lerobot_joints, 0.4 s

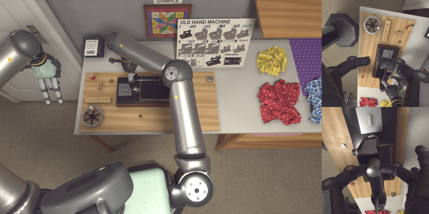R joints 109 6 -120 64 -76 29 158, 636 -86 226, -2 -2 -100, 98 -21 -2, 17, tips 0 -20 129, 23 78 145, 0 14 130, -23 78 145. L joints 146 21 -133 90 -75 51 -40, 544 196 438, -1 1 -100, 100 -9 -1, 16, tips 0 17 129, 23 -103 129, 0 -16 130, -23 -102 129. Torso joints 766. Base. Camera 88 -142 1199, 34 -5 -94, -17 -99 -1
{"right_j1.pos": 109.4, "right_j2.pos": 6.2, "right_j3.pos": -119.8, "right_j4.pos": 63.8, "right_j5.pos": -75.6, "right_j6.pos": 29.5, "right_j7.pos": 158.2, "right_grip.pos": 13, "right_thumb_x.pos": 0.0, "right_thumb_y.pos": -20.4, "right_thumb_z.pos": 129.2, "right_index_x.pos": 23.0, "right_index_y.pos": 77.5, "right_index_z.pos": 145.1, "right_middle_x.pos": 0.0, "right_middle_y.pos": 13.9, "right_middle_z.pos": 129.6, "right_ring_x.pos": -23.0, "right_ring_y.pos": 78.0, "right_ring_z.pos": 144.7, "left_j1.pos": 146.1, "left_j2.pos": 21.0, "left_j3.pos": -133.4, "left_j4.pos": 90.1, "left_j5.pos": -75.1, "left_j6.pos": 50.7, "left_j7.pos": -40.3, "left_grip.pos": 12, "left_thumb_x.pos": 0.0, "left_thumb_y.pos": 17.5, "left_thumb_z.pos": 128.5, "left_index_x.pos": 23.0, "left_index_y.pos": -102.7, "left_index_z.pos": 129.2, "left_middle_x.pos": 0.0, "left_middle_y.pos": -15.7, "left_middle_z.pos": 130.2, "left_ring_x.pos": -23.0, "left_ring_y.pos": -102.3, "left_ring_z.pos": 129.1, "t1.pos": 766.4, "forward.pos": 0.0, "left.pos": 0.0, "turn_left.pos": 0.0}

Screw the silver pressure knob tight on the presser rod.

{"right_j1.pos": 111.3, "right_j2.pos": 4.9, "right_j3.pos": -124.0, "right_j4.pos": 64.5, "right_j5.pos": -72.1, "right_j6.pos": 33.1, "right_j7.pos": 139.7, "right_grip.pos": 16, "right_thumb_x.pos": 0.0, "right_thumb_y.pos": -22.6, "right_thumb_z.pos": 129.6, "right_index_x.pos": 23.0, "right_index_y.pos": 77.7, "right_index_z.pos": 145.0, "right_middle_x.pos": 0.0, "right_middle_y.pos": 14.9, "right_middle_z.pos": 129.7, "right_ring_x.pos": -23.0, "right_ring_y.pos": 77.6, "right_ring_z.pos": 144.9, "left_j1.pos": 146.1, "left_j2.pos": 21.0, "left_j3.pos": -133.5, "left_j4.pos": 90.0, "left_j5.pos": -75.1, "left_j6.pos": 50.8, "left_j7.pos": -40.3, "left_grip.pos": 13, "left_thumb_x.pos": 0.0, "left_thumb_y.pos": 17.8, "left_thumb_z.pos": 128.6, "left_index_x.pos": 23.0, "left_index_y.pos": -101.8, "left_index_z.pos": 129.2, "left_middle_x.pos": 0.0, "left_middle_y.pos": -16.5, "left_middle_z.pos": 130.2, "left_ring_x.pos": -23.0, "left_ring_y.pos": -102.2, "left_ring_z.pos": 129.2, "t1.pos": 765.9, "forward.pos": 0.0, "left.pos": 0.1, "turn_left.pos": 0.0}
